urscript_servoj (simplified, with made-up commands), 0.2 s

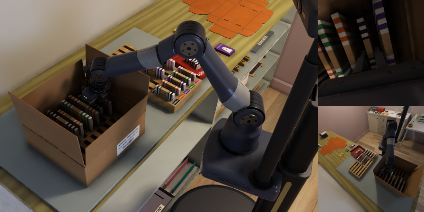R joints -15 47 67 -10 53 34, 639 127 94, 25 -7 -97, -25 -97 0, 21. Torso joints 582. Base. Camera 66 1012 1121, 23 -68 -70, -93 -37 6
servoj([-0.2643, 0.8208, 1.1709, -0.1660, 0.9257, 0.5978])
rq_move(206)
set_torso([0.582])
set_base([0.000, 0.000, 0.0000])

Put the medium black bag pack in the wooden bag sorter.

servoj([-0.2621, 0.8392, 1.1847, -0.1704, 0.8917, 0.6022])
